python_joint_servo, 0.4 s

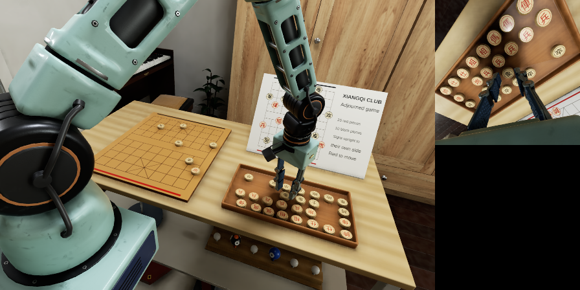R joints 30 43 -10 106 18 25 -24, 448 -312 824, 12 -7 -99, 48 88 0, 35. Torso joints 364. Base. Camera -115 -260 1306, 80 23 -55, 32 -95 6
arm.servo_j([0.519, 0.750, -0.169, 1.846, 0.320, 0.428, -0.415])
arm.gripper.move(0.035)
torso.move(0.364)
base.move(0.000, 0.000, 0.000)

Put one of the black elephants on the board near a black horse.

arm.servo_j([0.527, 0.780, -0.157, 1.842, 0.326, 0.402, -0.421])
